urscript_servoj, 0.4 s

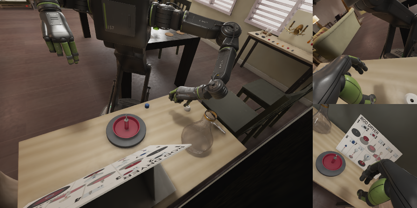R joints 103 40 -82 114 -95 71 -144, 445 -54 1088, 0 -1 -100, 74 67 -1, 19, tips 15 30 124, 24 64 125, 6 64 125, -10 40 66, -21 39 59. L joints 96 80 -122 92 -43 80 73, 305 378 861, -16 -12 -98, 25 96 -16, 60, tips 15 -9 124, 24 -84 125, 6 -84 125, -10 -40 66, -21 -39 59. Torso joints 407. Base. Camera 869 276 1379, -70 -1 -71, -15 98 13
servoj([1.7970, 0.7001, -1.4301, 1.9907, -1.6608, 1.2325, -2.5189]) # right
rq_move(203) # right
set_thumb([0.015, 0.030, 0.124]) # right
set_index([0.024, 0.064, 0.125]) # right
set_middle([0.006, 0.064, 0.125]) # right
set_ring([-0.010, 0.040, 0.066]) # right
set_little([-0.021, 0.039, 0.059]) # right
servoj([1.6830, 1.3997, -2.1304, 1.6057, -0.7589, 1.3926, 1.2797]) # left
rq_move(96) # left
set_thumb([0.015, -0.009, 0.124]) # left
set_index([0.024, -0.084, 0.125]) # left
set_middle([0.006, -0.084, 0.125]) # left
set_ring([-0.010, -0.040, 0.066]) # left
set_little([-0.021, -0.039, 0.059]) # left
set_torso([0.407])
set_base([0.000, 0.000, 0.0000])

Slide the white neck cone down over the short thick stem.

rq_move(202) # right
set_middle([0.006, 0.063, 0.126]) # right
servoj([1.6723, 1.4472, -2.1239, 1.6363, -0.9302, 1.4866, 1.0416]) # left
rq_move(97) # left
set_base([0.000, 0.000, -0.0003])
